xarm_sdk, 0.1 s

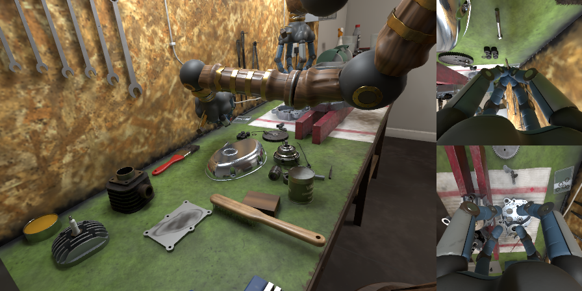R 613 -355 221, 2 2 -100, 68 -73 0, 49, tips 0 -34 179, 35 0 179, 0 35 179, -35 0 179. L 761 -54 98, 23 -68 -69, 64 64 -42, 0, tips 0 10 180, 13 -2 181, 0 -9 181, -10 0 181. Camera 217 641 387, 59 -70 -41, -79 -61 -10
right.set_servo_cartesian([613.4, -354.9, 221.0, 179.8, -1.6, 43.1])
right.set_gripper_position(215)
right.move_thumb(0.0, -34.4, 178.8)
right.move_index(34.5, 0.0, 178.7)
right.move_middle(0.0, 34.5, 178.7)
right.move_ring(-34.5, 0.0, 178.7)
left.set_servo_cartesian([760.9, -53.8, 98.1, -148.5, 35.6, 154.8])
left.set_gripper_position(0)
left.move_thumb(0.0, 10.1, 180.4)
left.move_index(13.1, -2.2, 181.5)
left.move_middle(0.4, -9.2, 180.5)
left.move_ring(-10.1, 0.2, 181.0)

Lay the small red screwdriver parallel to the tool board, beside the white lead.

right.set_servo_cartesian([613.4, -354.6, 221.0, 179.7, -1.6, 43.1])
right.set_gripper_position(214)
right.move_thumb(0.0, -34.0, 178.6)
right.move_index(34.9, 0.0, 178.8)
right.move_middle(0.0, 34.9, 178.8)
right.move_ring(-34.9, 0.0, 178.8)
left.set_servo_cartesian([802.1, -46.3, 85.7, -150.1, 36.0, 148.8])
left.move_thumb(0.0, -4.9, 171.5)
left.move_index(-9.9, -0.2, 167.5)
left.move_middle(-0.5, 11.9, 167.7)
left.move_ring(12.0, 0.2, 167.9)
